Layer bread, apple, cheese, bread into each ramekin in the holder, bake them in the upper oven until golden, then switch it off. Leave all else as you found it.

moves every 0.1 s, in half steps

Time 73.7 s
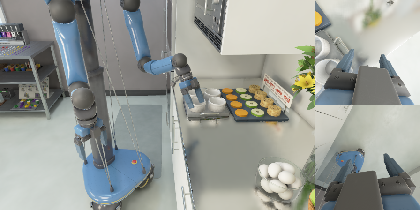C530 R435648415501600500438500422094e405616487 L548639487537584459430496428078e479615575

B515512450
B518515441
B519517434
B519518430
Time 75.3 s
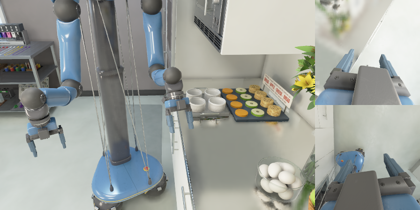C530 R393648417500600500412500453094e393616496 L525639437517584448407495463078e496615545

R500506504e505498478 L498506504e508496477
R498522504e505512478 L498520504e508510477
R498538504e505526478 L498536504e508524477
R498548504e504532480 L498546504e508532477
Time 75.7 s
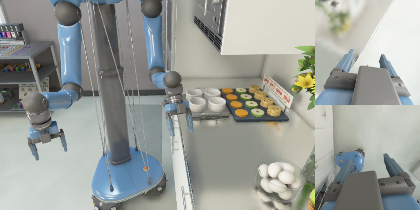C530 R393654417500600500411500453094e393620496 L525645437517584448407495463078e497619545

R499550502e504534480 L499550502e507532479
R499544502e505532478 L499546502e508530477
R499534502e504530475 L498534504e509530475
Re504518475 L498516504e509516475
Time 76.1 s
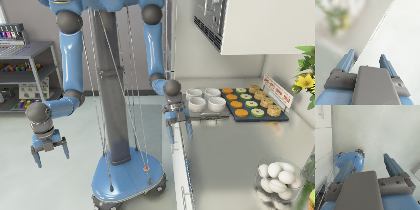C530 R393662417500600500412500453094e393629496 L525653437517584448407495462078e497629545

R498504504
hold
R498502504
hold
E501501
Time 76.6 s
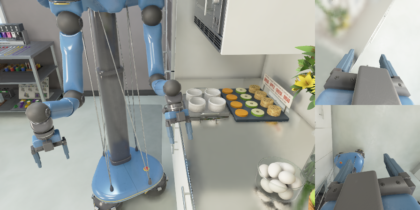C530 R393662417500600500412500453094e393630496 L525654437517584448407495463078e497630545

E514506
E540517
E568529
E582535
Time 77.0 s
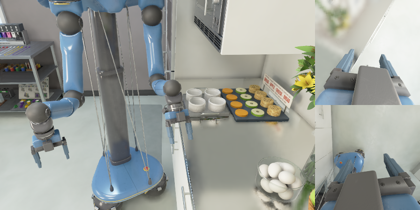C530 R393662417500600500412500453094e393630496 L525654437517584448407495463078e497630545

E574531
E548520
hold
hold
